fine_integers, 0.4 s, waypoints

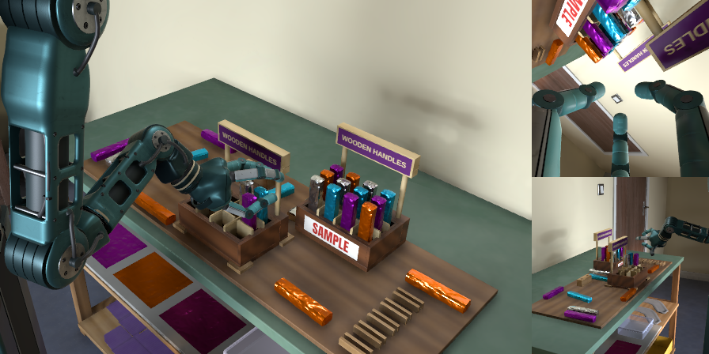R 401 121 225, 98 10 -18, 13 36 92, 40, tips 0 -29 152, 24 14 152, -25 14 152. Base. Camera 141 -757 834, 23 81 -55, 97 -26 2
40067,12078,22471,9842,15704,9463,4045,0,-2890,15229,2437,1407,15240,-2471,1427,15214,0,0,0

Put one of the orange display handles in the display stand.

40737,8071,21351,16080,10875,9933,4106,0,-2913,15187,2426,1470,15244,-2499,1416,15187,14,-3,1
